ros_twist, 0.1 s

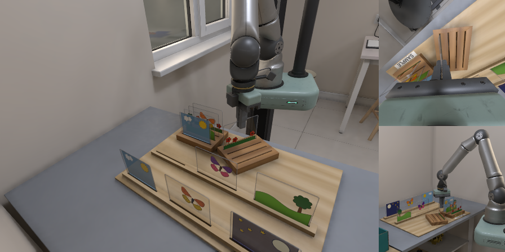R 429 -67 114, 0 0 -100, 77 64 0, 2. Base. Camera 1019 -27 493, -79 -29 -54, -29 95 -9

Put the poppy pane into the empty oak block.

twist: {linear: {x: -0.002, y: 0.003, z: -0.001}, angular: {x: 0.03, y: 0.02, z: 0.00}}
gripper: {position: 0.013}
cmd_vel: {linear: {x: 0.000, y: 0.000}, angular: {z: 0.00}}
